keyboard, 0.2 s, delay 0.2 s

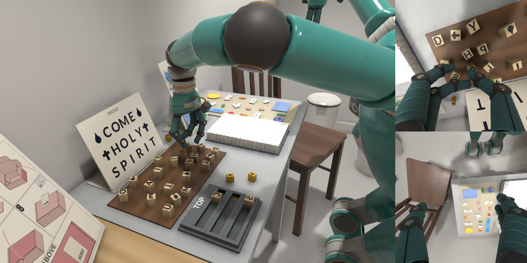R 383 180 995, 0 100 0, -47 0 -88, 126, tips 0 -75 146, 12 74 147, -12 74 147. L -42 386 676, 2 100 0, -72 1 -69, 6, tips 0 19 145, 12 -19 147, -12 11 130. Base. Camera 1223, -2 47 88, 100 4 0

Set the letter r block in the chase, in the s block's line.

L> a1 f1 w2
